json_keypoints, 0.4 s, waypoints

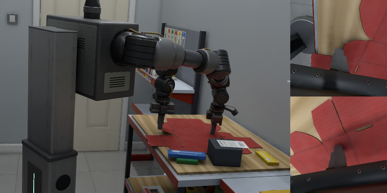R 689 -156 28, 18 20 -96, -68 -68 -27, 0. L 465 -11 46, -1 1 -100, 83 -55 -1, 0. Base. Camera -795 -1184 599, 68 70 -23, 73 -68 8
{"right": {"points": [667.9, -179.3, 143.7, 696.2, -148.9, 30.6, 682.5, -162.6, 25.3]}, "left": {"points": [466.0, -11.5, 166.1, 473.2, -16.2, 46.0, 456.6, -5.1, 46.3]}, "base": [0.0, 0.0, 0.000]}

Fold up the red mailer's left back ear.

{"right": {"points": [667.4, -179.6, 138.3, 694.3, -149.0, 25.0, 680.4, -162.8, 19.8]}, "left": {"points": [494.2, -29.9, 192.7, 502.7, -35.4, 72.7, 486.0, -24.3, 72.7]}, "base": [0.1, 0.0, 0.000]}
